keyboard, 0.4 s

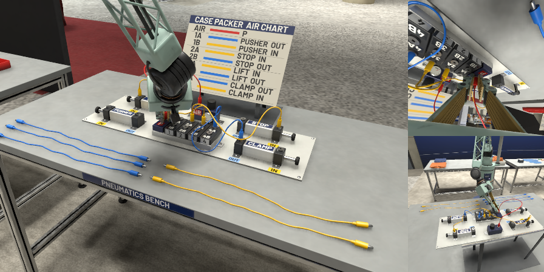R -113 493 1002, -14 69 71, -98 0 -19, 12. Camera 567, 1 49 87, 100 -3 0

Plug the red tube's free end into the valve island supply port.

> x12
